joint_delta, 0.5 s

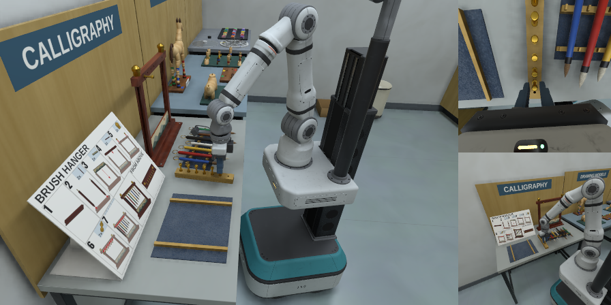R joints -21 7 131 0 42 34, 396 132 57, 0 0 -100, -22 -97 0, 20. Torso joints 328. Base. Camera 507 957 687, -14 -82 -56, -99 16 2

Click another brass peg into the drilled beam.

R500499500500501500480 B500500500
